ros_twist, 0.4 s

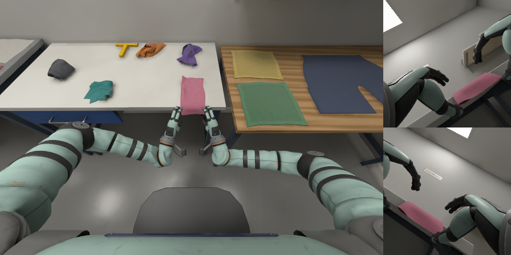R 501 -60 819, 90 34 -29, 31 0 95, 61, tips 12 2 105, 18 76 106, 3 77 105. L 499 50 818, 89 -34 -29, -31 0 -95, 62, tips 13 -2 104, 17 -77 105, 3 -77 105. Base. Head 0 50. Camera 159 0 1305, 50 0 -87, 0 -100 0

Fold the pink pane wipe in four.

right_twist: {linear: {x: 0.014, y: 0.004, z: -0.014}, angular: {x: 0.00, y: -0.11, z: 0.00}}
right_gripper: {position: 0.062}
right_thumb: {thumb_x: 0.000, thumb_y: 0.000, thumb_z: 0.000}
right_index: {index_x: 0.000, index_y: 0.000, index_z: 0.000}
right_middle: {middle_x: 0.000, middle_y: 0.000, middle_z: 0.000}
left_twist: {linear: {x: 0.015, y: -0.007, z: -0.011}, angular: {x: 0.00, y: -0.11, z: 0.00}}
left_gripper: {position: 0.062}
left_thumb: {thumb_x: 0.000, thumb_y: 0.000, thumb_z: 0.000}
left_index: {index_x: 0.000, index_y: 0.000, index_z: 0.000}
left_middle: {middle_x: 0.000, middle_y: 0.000, middle_z: 0.000}
cmd_vel: {linear: {x: 0.000, y: 0.000}, angular: {z: 0.000}}
head: {pan: 0.00, tilt: 0.00}
